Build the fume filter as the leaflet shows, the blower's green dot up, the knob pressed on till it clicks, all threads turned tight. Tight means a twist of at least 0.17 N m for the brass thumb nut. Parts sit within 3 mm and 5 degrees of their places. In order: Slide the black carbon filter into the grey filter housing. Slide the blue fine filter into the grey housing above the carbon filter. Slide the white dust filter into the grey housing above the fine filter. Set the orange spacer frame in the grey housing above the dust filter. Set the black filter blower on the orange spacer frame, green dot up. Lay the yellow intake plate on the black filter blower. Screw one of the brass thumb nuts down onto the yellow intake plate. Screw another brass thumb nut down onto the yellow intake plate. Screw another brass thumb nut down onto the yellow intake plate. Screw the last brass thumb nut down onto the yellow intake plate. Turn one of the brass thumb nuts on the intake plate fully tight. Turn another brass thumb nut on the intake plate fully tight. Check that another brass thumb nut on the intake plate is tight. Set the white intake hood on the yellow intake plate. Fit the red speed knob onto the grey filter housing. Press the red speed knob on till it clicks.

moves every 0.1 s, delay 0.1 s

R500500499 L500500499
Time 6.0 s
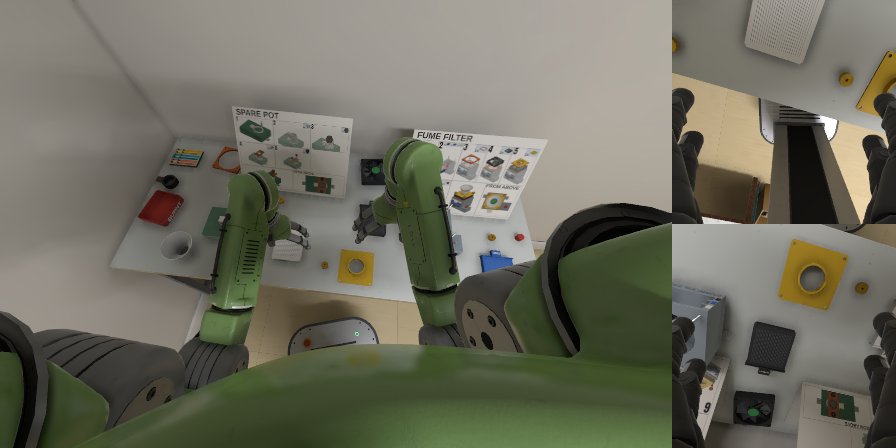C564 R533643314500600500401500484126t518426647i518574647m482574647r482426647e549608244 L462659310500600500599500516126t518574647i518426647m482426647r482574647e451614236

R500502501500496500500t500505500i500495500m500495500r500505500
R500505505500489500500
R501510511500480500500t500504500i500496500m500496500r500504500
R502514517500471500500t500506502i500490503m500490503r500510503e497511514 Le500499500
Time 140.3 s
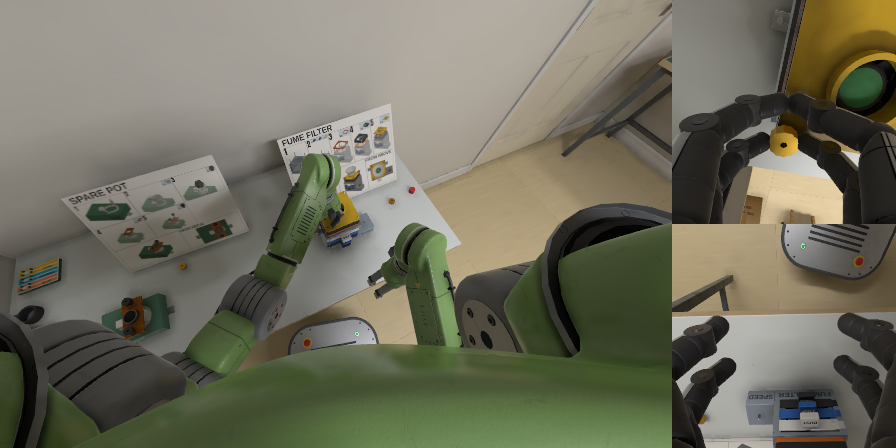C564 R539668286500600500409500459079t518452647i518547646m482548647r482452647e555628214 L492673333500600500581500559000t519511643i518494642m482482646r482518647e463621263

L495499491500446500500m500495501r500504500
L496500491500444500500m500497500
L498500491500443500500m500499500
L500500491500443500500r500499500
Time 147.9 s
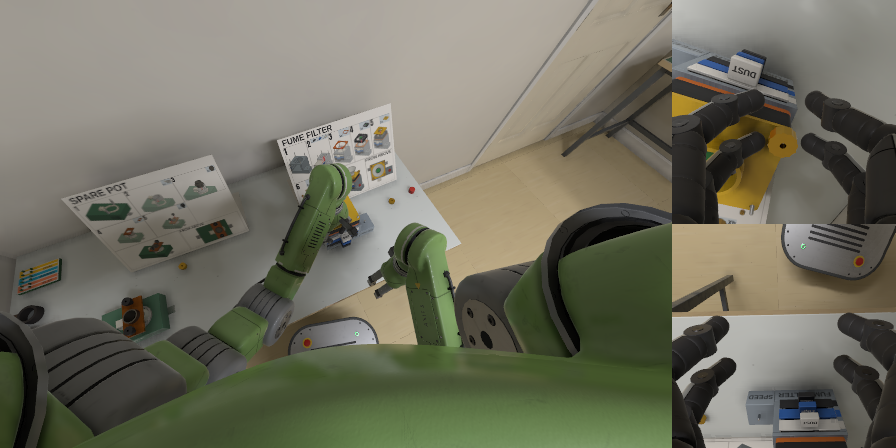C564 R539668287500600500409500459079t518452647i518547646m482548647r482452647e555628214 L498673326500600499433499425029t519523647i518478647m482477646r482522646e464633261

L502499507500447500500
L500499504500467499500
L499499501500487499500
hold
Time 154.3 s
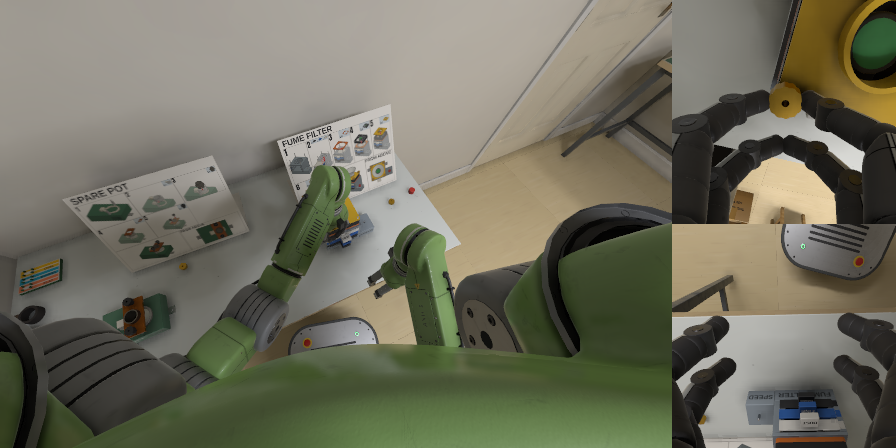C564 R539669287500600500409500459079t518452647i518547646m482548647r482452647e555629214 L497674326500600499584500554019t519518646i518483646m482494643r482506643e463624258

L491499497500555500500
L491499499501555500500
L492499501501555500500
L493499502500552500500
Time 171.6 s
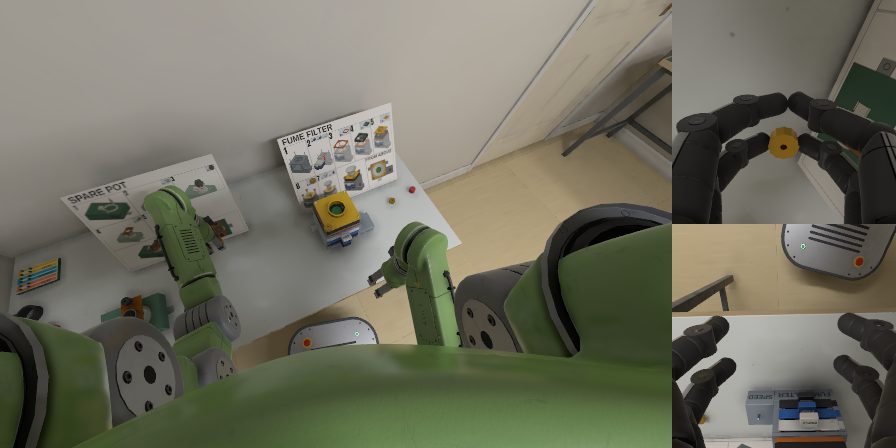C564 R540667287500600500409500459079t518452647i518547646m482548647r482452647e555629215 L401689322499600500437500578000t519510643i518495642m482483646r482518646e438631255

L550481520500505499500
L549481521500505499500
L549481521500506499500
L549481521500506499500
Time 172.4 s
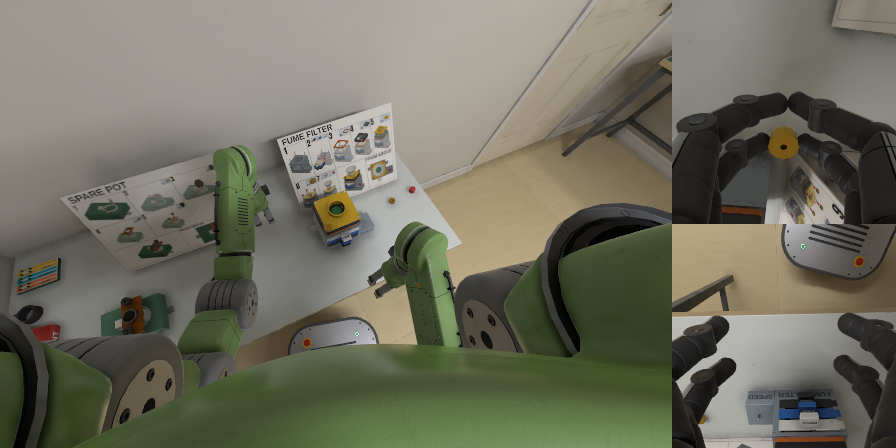C564 R539667286500600500409500459079t518452647i518547646m482548647r482452647e555629215 L445673341499600500452500588000t519510643i518495642m482483646r482518646e448627264

L551484521500508499500
L551486520501508499500
L551487519501508499500
L552487519501508499500
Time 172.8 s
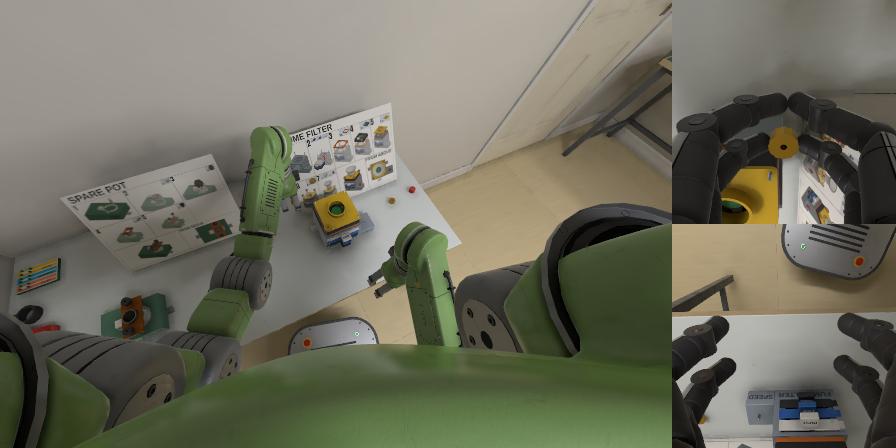C564 R539667286500600500409500459079t518452647i518547646m482548647r482452647e555629215 L467667350499600500463500593000t519510643i518495642m482483646r482518646e455622274

L552488519500509499500
L552489519500509500500
L552491519501509500500
L548496517501509499500
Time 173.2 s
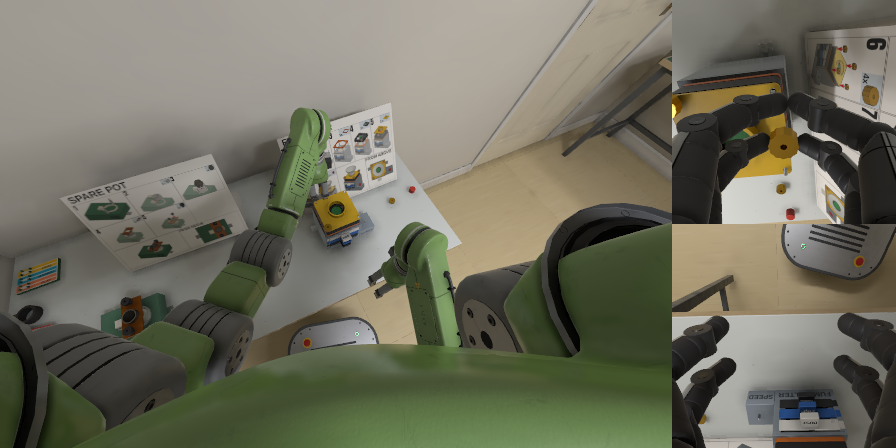C564 R539667286500600500409500459079t518452647i518547646m482548647r482452647e555629214 L489663358499600499475501597000t519510643i518495642m482483646r482518646e465614285

L540502514501508499500
L526509509
L511513503501502499500
L501511500
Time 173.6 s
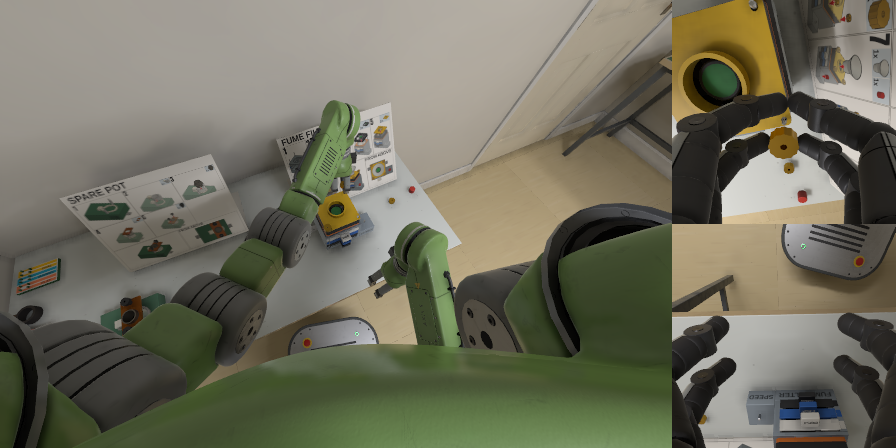C564 R539668286500600500409500459079t518452647i518547646m482548647r482452647e554629214 L504665363499600499484500599000t519510643i518495642m482483646r482518646e474608292

L498505499
hold
hold
hold
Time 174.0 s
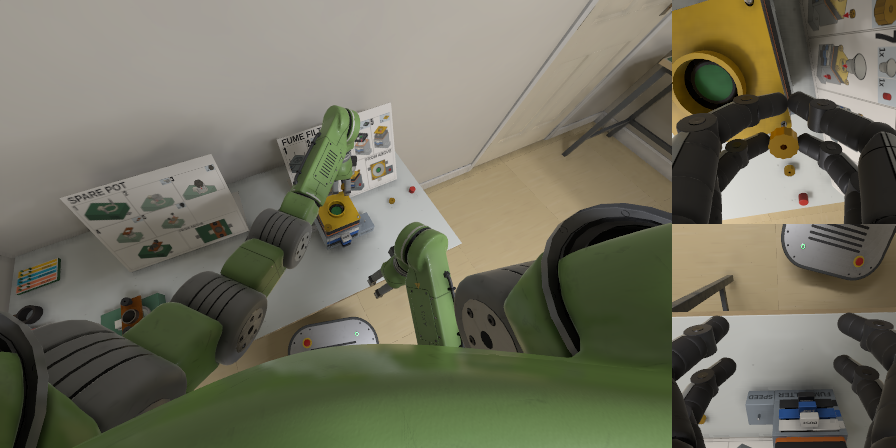C564 R539667286500600500409500459079t518452647i518547646m482548647r482452647e555629214 L504667363500600500484500599000t519510643i518495642m482483646r482518646e475608292

hold
hold
L498498498
hold
L498499498
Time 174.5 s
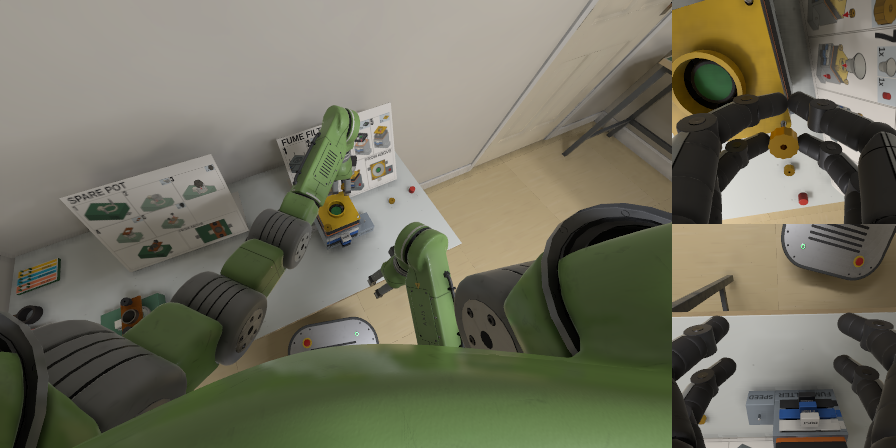C564 R539667286500600500409500459079t518452647i518547646m482548647r482452647e555629214 L504667363500600500484500599000t519510643i518495642m482483646r482518646e474609292

hold
hold
L499503499
L500507499
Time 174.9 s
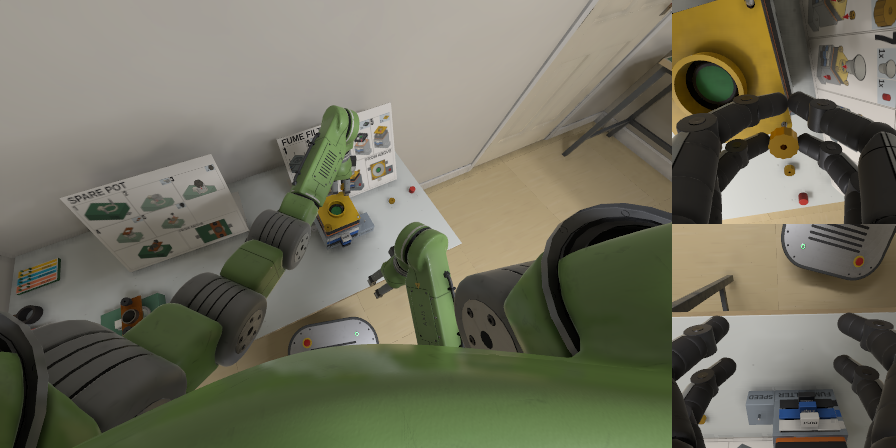C564 R539667286500600500409500459079t518452647i518547646m482548647r482452647e555629214 L503667363500600500484500599000t519510643i518495642m482483646r482518646e474609292

L500508499
L500506499
L499506499
L499506499
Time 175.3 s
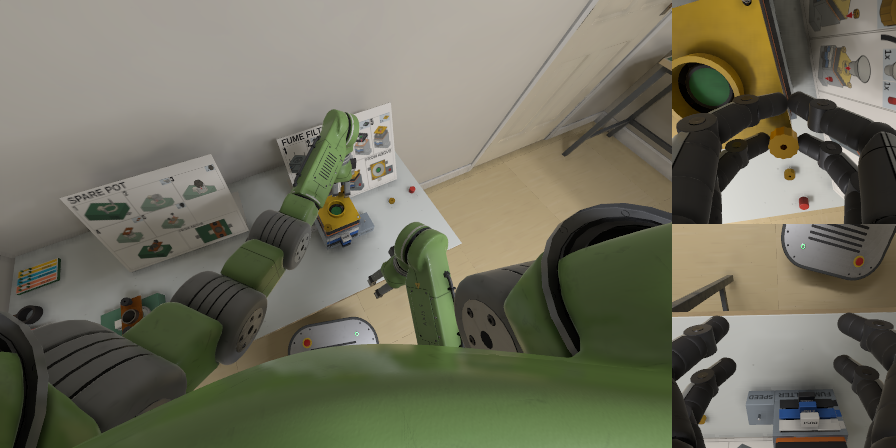C564 R539667286500600500409500459079t518452647i518547646m482548647r482452647e555629214 L504670363500600500484500599000t519510643i518495642m482483646r482518646e474609292

L499504499
hold
hold
L499498500500508500500t500502501i500497501m500511497r500490497
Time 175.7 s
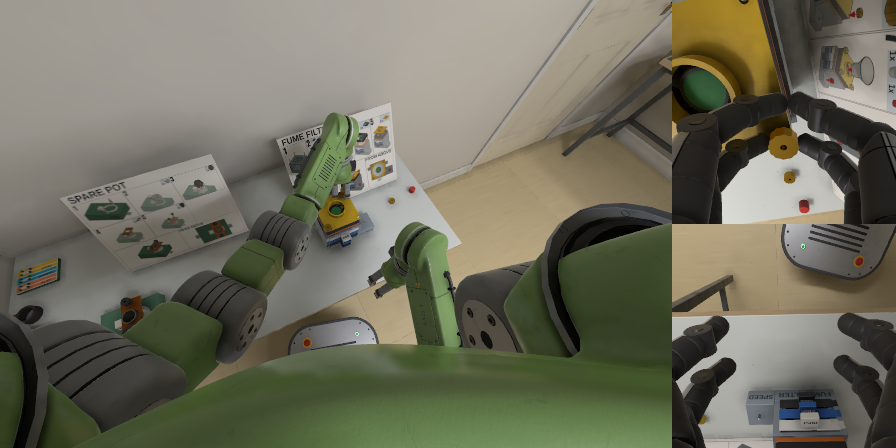C564 R539667286500600500409500459079t518452647i518547646m482548647r482452647e555629214 L503672363500600500484500599000t519510643i518495642m482483646r482518646e474610292

L498497502500517500500t500498499i500503499m500516494r500484494
L499497503500527500500t500497498i500504498m500517493r500482493
L500498505500535500500t500496498i500505498m500518493
L501498506500544500500
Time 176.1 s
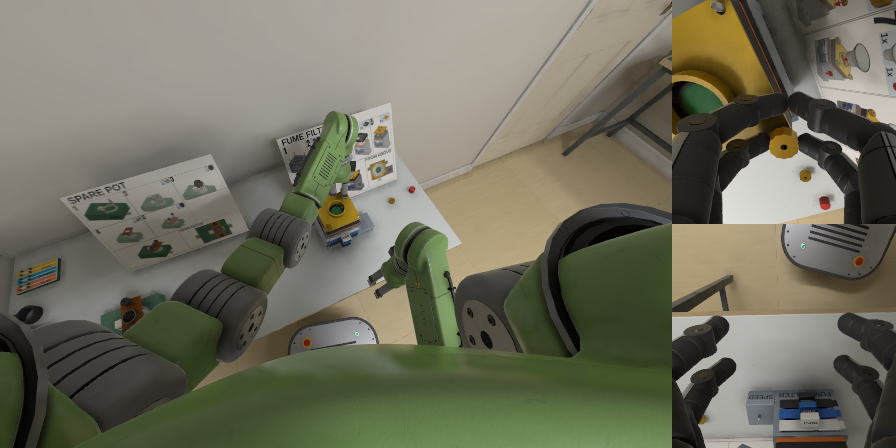C564 R539667286500600500409500459079t518452647i518547646m482548647r482452647e555629214 L503672364500600500506500600000t519509643i518495641m482483646r482518646e474609293

L502498506500550499500t500504502i500495502m500509497r500491497
L504498506500554499500t500508503i500489504m500502499r500498499
L505498505501555499500
L507498504501555500500t499500500i500499500m500510497r500490497
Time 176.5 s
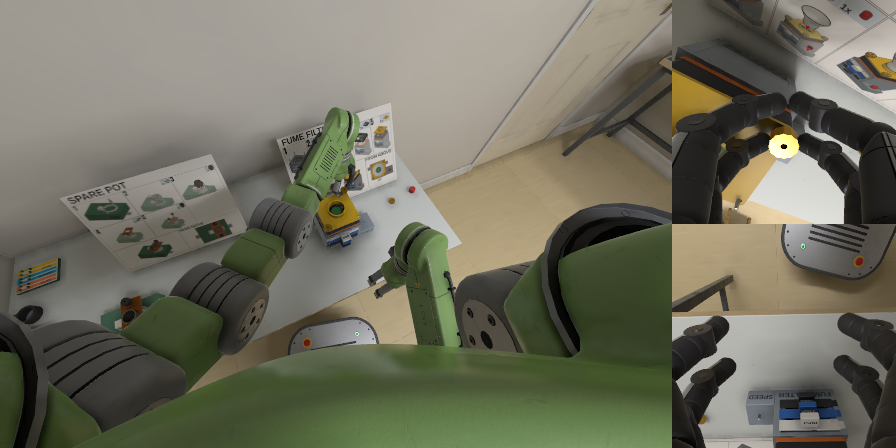C564 R539667286500600500409500459079t518452647i518547646m482548647r482452647e555629214 L505672367500600499569501573005t519513644i518492643m482482646r482519646e476604296

L507499502500554500500t500492496i500511495m500518493r500483493
L508499500500554500500t500491496i500513494m500519492r500481492
L508499498500554499500i500509497r500482493
L507498497500555499500i500503499m500518493
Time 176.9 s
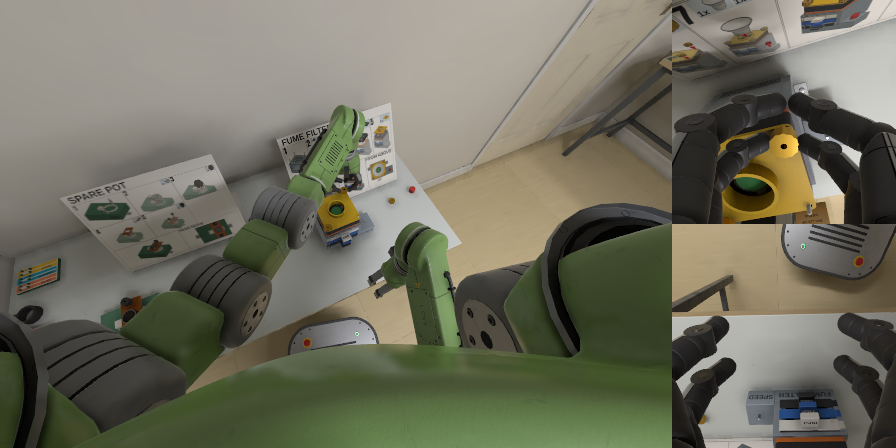C564 R539667286500600500409500459079t518452647i518547646m482548647r482452647e555629214 L508672369499600500600501502000t519509642i518495641m482483646r482518646e478599298

L507498495500555500500t500504502i500494503m500509497r500491498
L506498494500554500500t500508503i500489504m500502499r500497499
L505499493500551500500r500497499
L502499494500533499500t500499500i500500499m500510497r500490497
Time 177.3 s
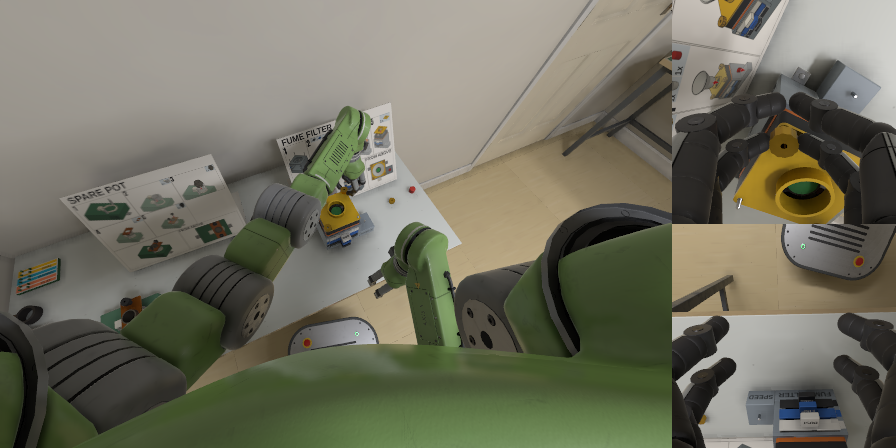C564 R539667286500600500409500459079t518452647i518547646m482548647r482452647e555629214 L511672367499600500572500431005t519513644i518491643m482482646r482519646e480597298

L500499497500513499500t500492497i500511495m500518493r500482493
Lt500491497i500513495m500519493r500482493
Li500508497
Lt500498499m500518493
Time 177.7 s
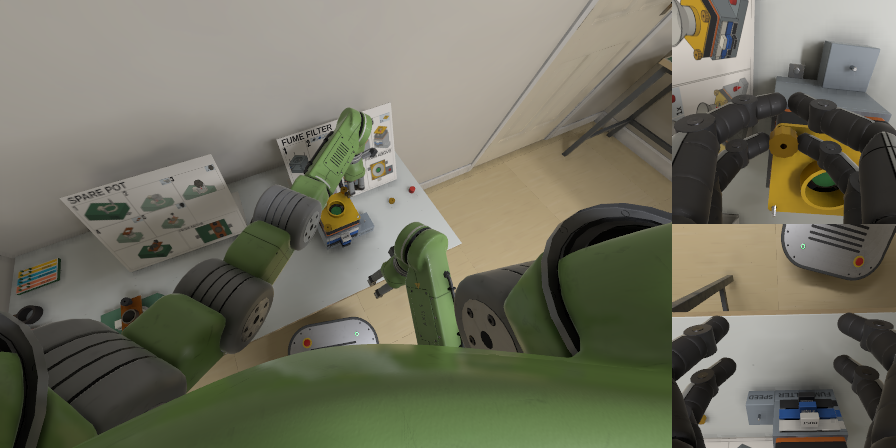C564 R539667286500600500409500459079t518452647i518547646m482548647r482452647e555629214 L512672366500600500548500412000t519509643i518495641m482483646r482518646e480597297

Lt500501500i500499501m500514495r500486495
L499498499500499500500t500503501i500496502m500511496r500489496
L498499499500496500500t500508503i500489504m500503499r500497499
L494499498500478500500t500511503i500484504m500496500r500503500
L490499497500455500500t500510503i500486504m500495501r500504501
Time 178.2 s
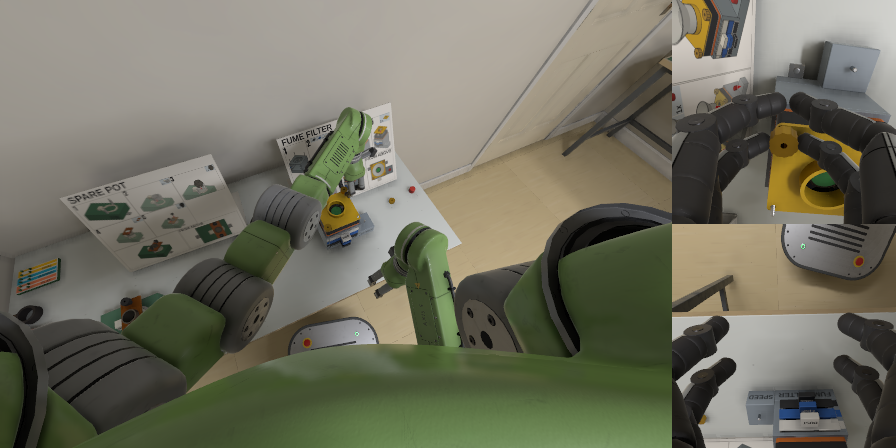C564 R539667286500600500409500459079t518452647i518547646m482548647r482452647e555629214 L512672366500600500551500414005t519513644i518492643m482482646r482518646e480597297

L489499494500442500500t500506501i500491502m500495500r500504500
L491499491500440500500m500497500
L495499492500439501500m500499500r500501500
L498499496500439501500
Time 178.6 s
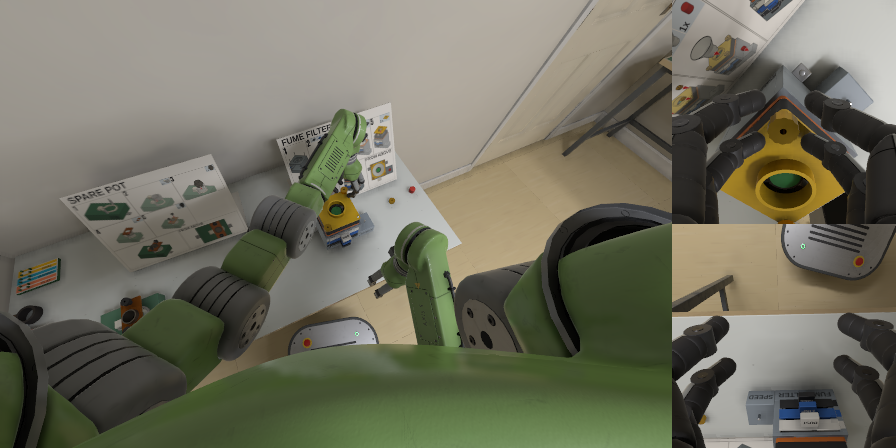C564 R539667286500600500409500459079t518452647i518547646m482548647r482452647e555629214 L508671365500600500595500470028t519522646i518478647m482477646r482522646e477602294

L500500499500439500500
L500500500500440500500
L499499499500439500500
L499499498500439500500
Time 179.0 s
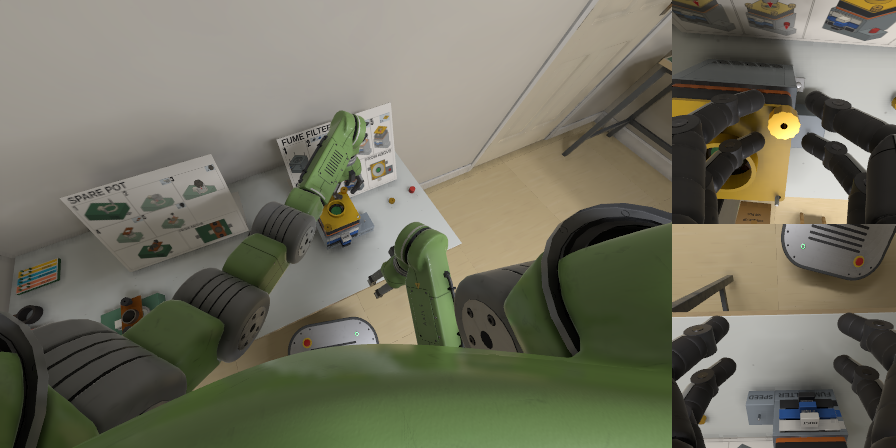C564 R539667286500600500409500459079t518452647i518547646m482548647r482452647e555629214 L508672364500600500584500555029t519523646i518478647m482477647r482523646e477605294

L499500498500439500500
L499499499500439500500
L499499499500439500500
L499499499500439500500
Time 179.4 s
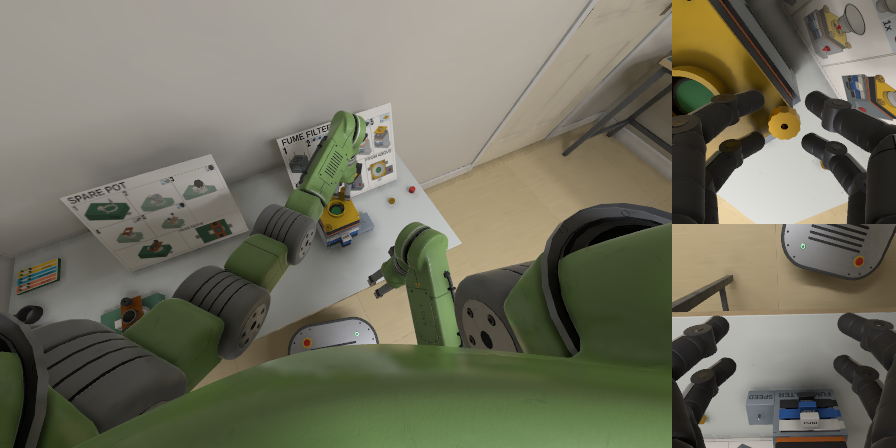C564 R539667286500600500409500459079t518452647i518547646m482548647r482452647e555629214 L508672364500600500511500599029t519523646i518478647m482477647r482523646e477607293

L499499499500439500500
L499499499500439500500
L499499499500439500500
L499499499500439500500
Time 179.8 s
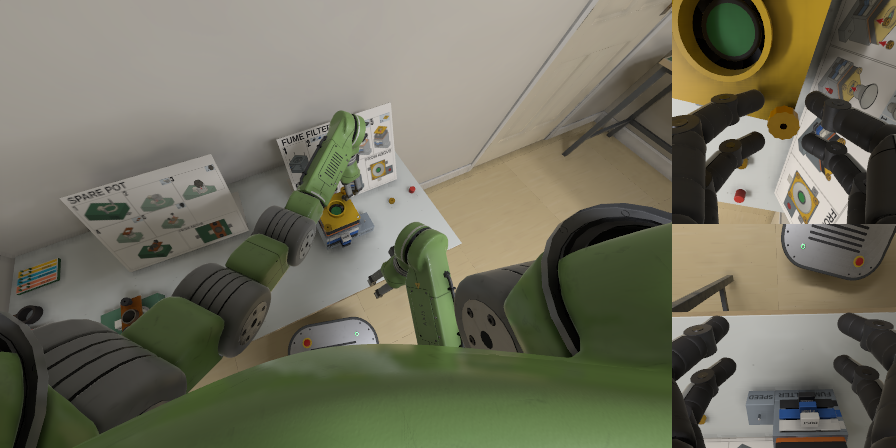C564 R539667286500600500409500459079t518452647i518547646m482548647r482452647e555629214 L508672364500600500430500572029t519523646i518478647m482477647r482523646e476608293

L499499499500439500500
L500499499500439500500
L500499499500439500500
L499500498500439500500
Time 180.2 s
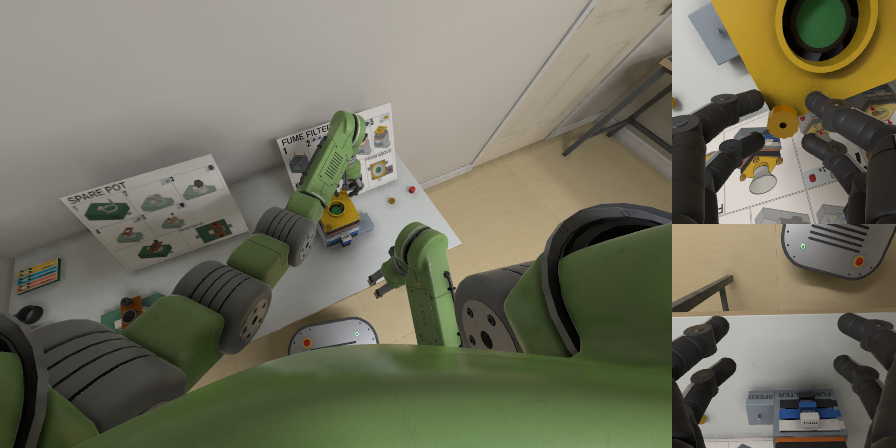C564 R539667286500600500409500459079t518452647i518547646m482548647r482452647e555629214 L508671364500600500400500491029t519523646i518478647m482477647r482523646e477609293

L496499500500439500500
L492499502500439500500
L489499501500439500500
L488500497500441500500
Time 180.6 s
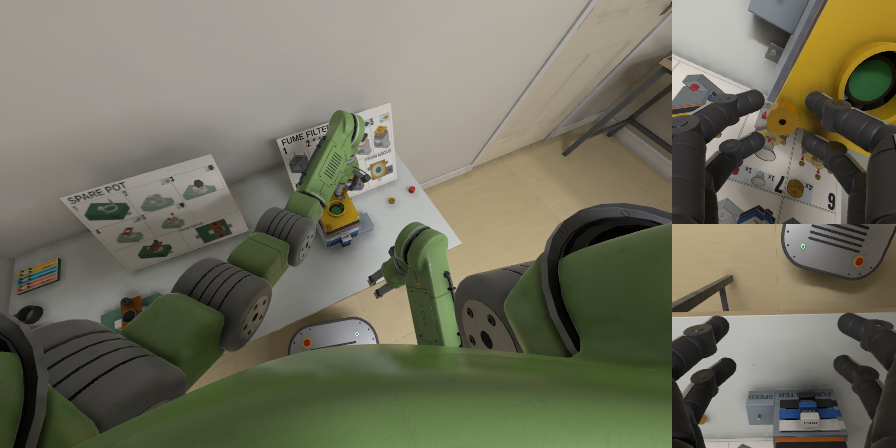C564 R539667286500600500409500459079t518452647i518547646m482548647r482452647e555629214 L507671365500600500443500418029t519523646i518478647m482477647r482523646e476610294

L491499496500459500500
L496499497501482500500
hold
hold
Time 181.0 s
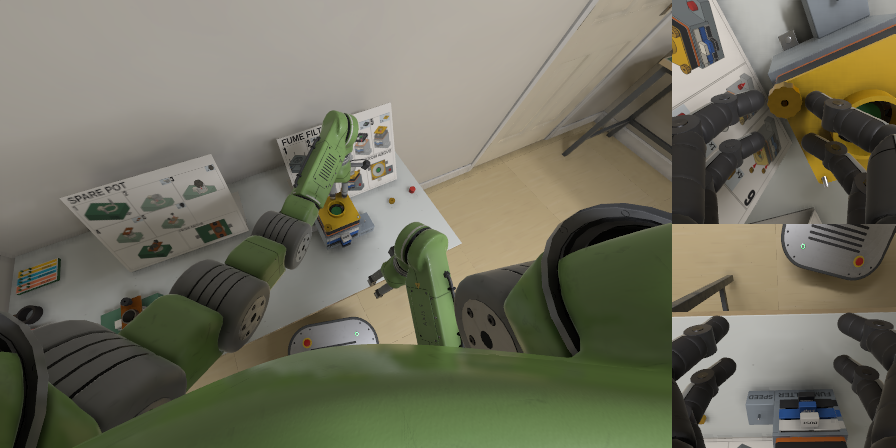C564 R539667286500600500409500459079t518452647i518547646m482548647r482452647e555629214 L503671364500600500498500400029t519523646i518478647m482477647r482523646e474612293

L500499499500502500500t500499500i500502500m500501500r500499500
L499499499499503500500t500493500i500505500m500507500r500493500
Lt500495500m500510500r500495500
L499500499500502500500t500495500i500505500m500505500r500495500
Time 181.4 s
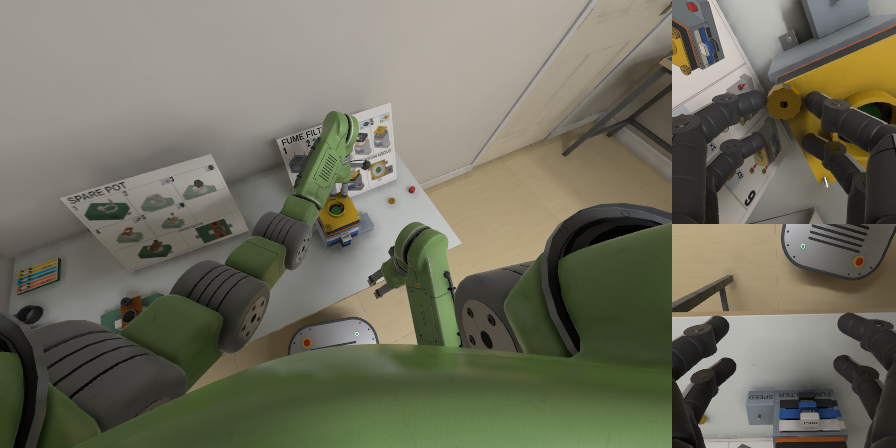C564 R539667286500600500409500459079t518452647i518547646m482548647r482452647e555629214 L503672364500600500497500400025t519520646i518479647m482479647r482521647e474612293

L499500499501503500500t500501500i500500499m500505500r500495500
L500499499500507500500t500497499i500504499m500503499r500497499
L501499503500525500500t500492497i500512496m500510496r500491496
L502499506500546500500t500487495i500520493m500516493r500485493
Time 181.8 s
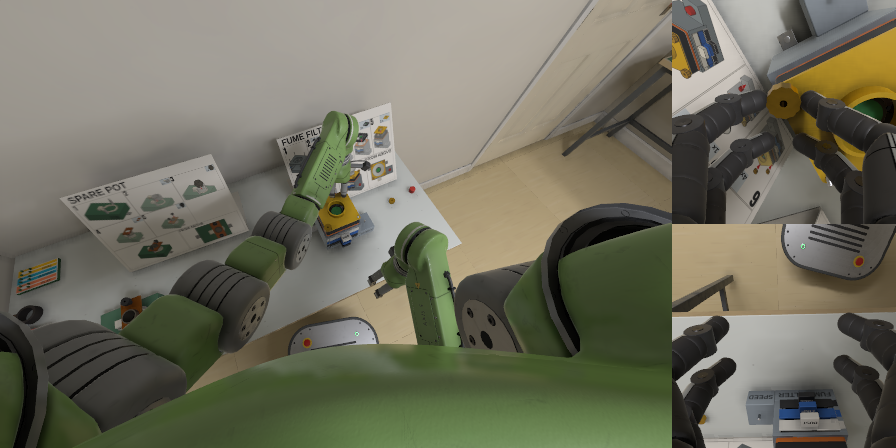C564 R539667286500600500409500459079t518452647i518547646m482548647r482452647e555629214 L503672364500600500492500400023t519518647i518480647m482486646r482515646e474612293

L503499507500557500500t500486494i500521491m500516492r500485493
L505499506500559500500t500485494i500521491m500511495
L507499505500560499500
L508499503500560499500r500491496
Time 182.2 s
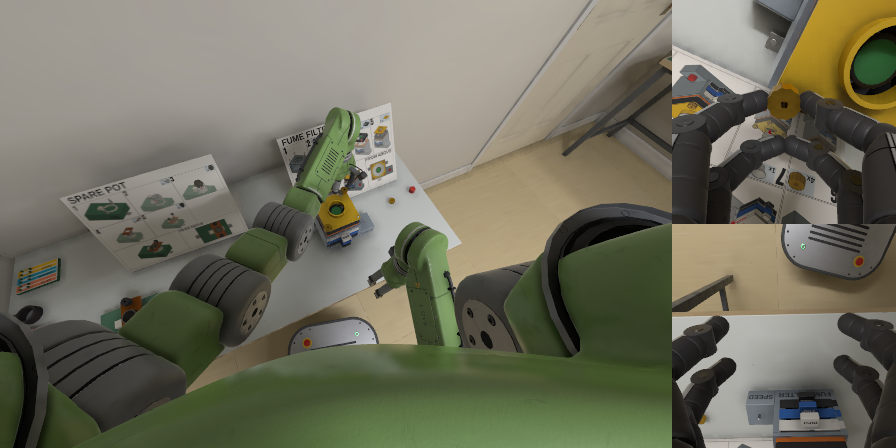C564 R539667286500600500409500459079t518452647i518547646m482548647r482452647e555629214 L505672367499600500427499432019t519517646i518482646m482495642r482507642e476607296

L509499501500560500500i500520492
L509498499501560500500
L509499497500560500500
L508499495500559500500
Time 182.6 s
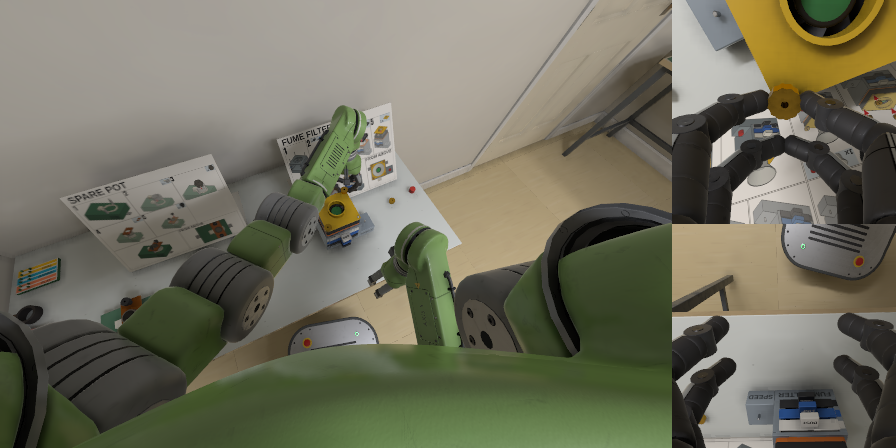C564 R539667286500600500409500459079t518452647i518547646m482548647r482452647e555629214 L509672368500600500401500512019t519517646i518482646m482495643r482507642e478603298

L507498493500559499500
L506499492500559499500
L505499490500560500500
L503498489500560500500
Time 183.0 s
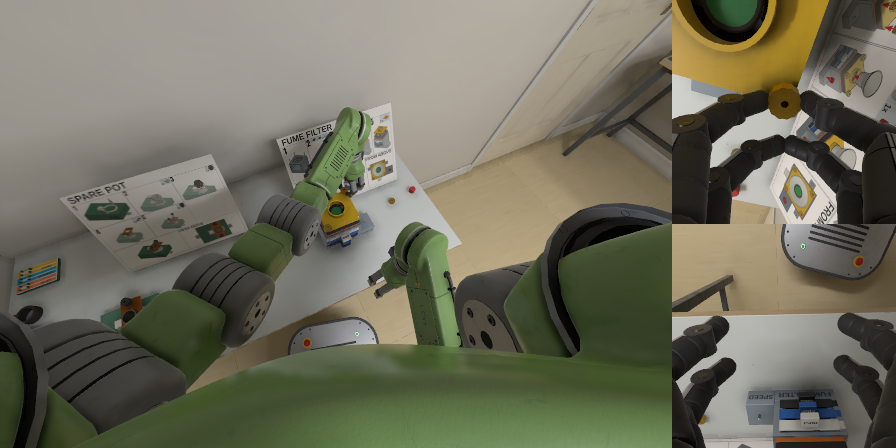C564 R539667286500600500409500459079t518452647i518547646m482548647r482452647e555629214 L512672366500600500444500583019t519517646i518482646m482495643r482507642e479603296

L501499489500560500500
L499499489500560500500
L496499489500559500500
L494499490500559500500
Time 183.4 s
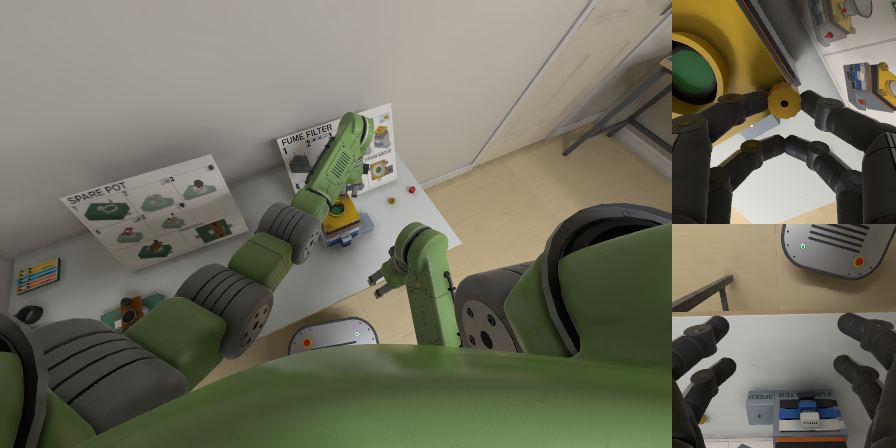C564 R539667286500600500409500459079t518452647i518547646m482548647r482452647e555629214 L513672363500600500527500596019t519517646i518482646m482495643r482507642e479606293

L493499492500560500500
L492499493500556500500
L495498495500536500500
hold
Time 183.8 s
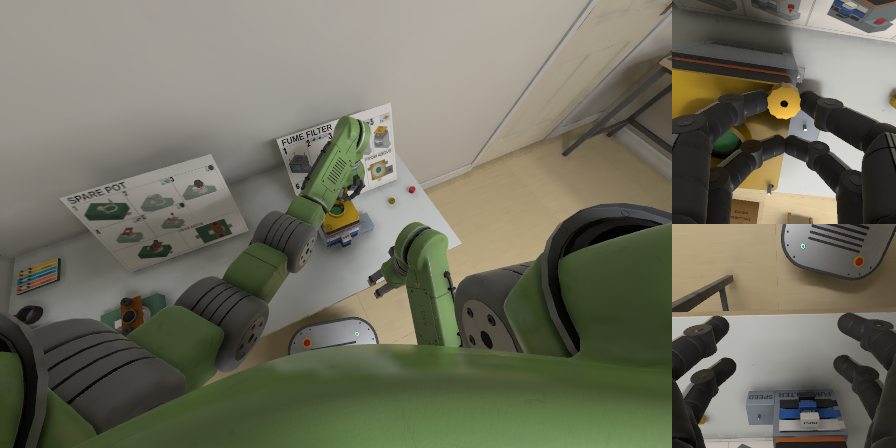C564 R539667286500600500409500459079t518452647i518547646m482548647r482452647e555629214 L510672360500600500590500544019t519517646i518482646m482495643r482507642e477608290

L499499498
hold
Lt500489496i500516494m500507497r500493497
L500499499500498500500t500496499i500505498m500502499r500498499
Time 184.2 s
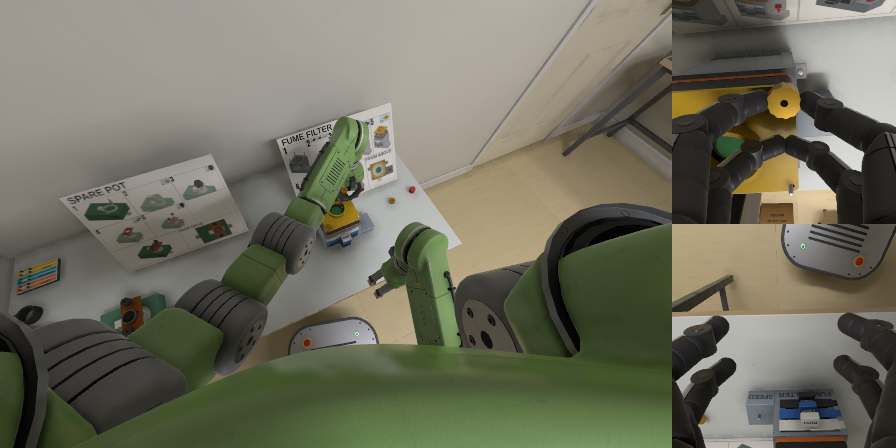C564 R539667286500600500409500459079t518452647i518547646m482548647r482452647e555629214 L510672359500600500595500532019t519517646i518482646m482495643r482507642e476608289

L500499500500493500500t500501500i500499500m500499500r500501500
L502499501500473500500t500501500i500499500m500499500r500501500
L505499503500453500500t500502500i500499500m500498500r500502500
L506499506500442500500t500502500i500498500m500498500r500502500
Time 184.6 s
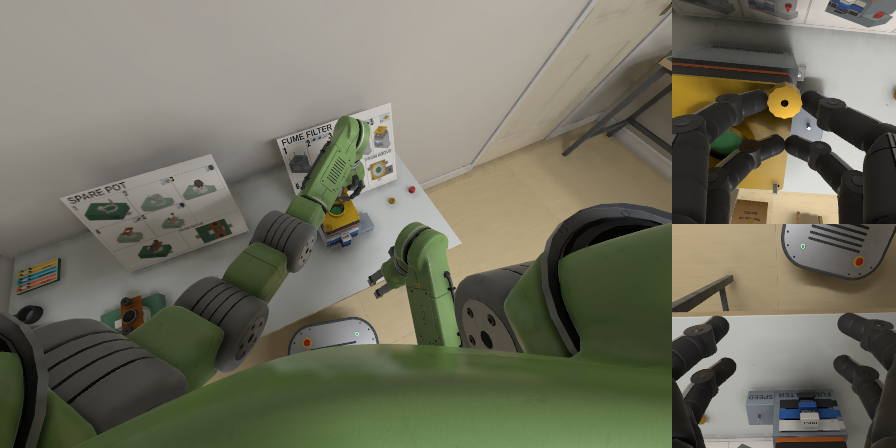C564 R539667286500600500409500459079t518452647i518547646m482548647r482452647e555629214 L511672360500600500583500555023t519519647i518480647m482494643r482509643e477607290

L504499507500440500500t500504500i500496500m500496500r500504500
L502499507500440500500t500503500m500495501r500505501
L501499508501440500500t500501500i500499500m500490502r500508502
L499499508501440500500m500490503r500508503
